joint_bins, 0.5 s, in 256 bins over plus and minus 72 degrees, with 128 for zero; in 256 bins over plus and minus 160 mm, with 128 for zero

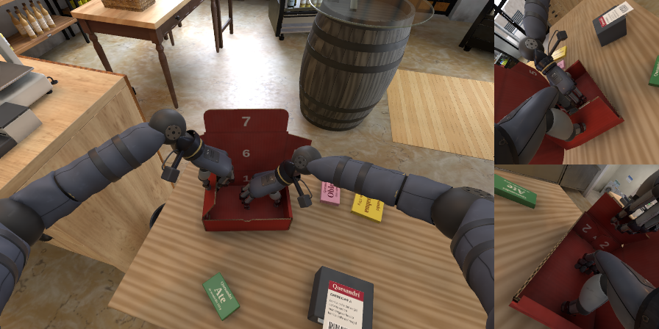R joints 54 30 -82 80 -88 48 124, 484 -42 817, 1 1 -100, -5 100 1, 72, tips 16 1 124, 21 88 125, 4 88 125, -13 90 122, -27 91 108. L joints 49 34 -59 98 76 -75 -37, 476 85 929, 0 13 -99, -2 99 13, 8, tips 14 -29 125, 22 -46 124, 4 -58 125, -12 -48 121, -28 -51 109. Torso joints 775. Base. Head 0 52. Camera 122 1 1480, 62 0 -79, 0 -100 0

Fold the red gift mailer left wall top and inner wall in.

128 128 128 128 128 128 128 181 128 128 128 128 128 128 128 128 128 128 128 128 128 128 128 128 127 128 128 128 128 129 0 128 129 128 128 127 128 128 128 128 128 128 128 128 128 128 128 128 128 128 128 128
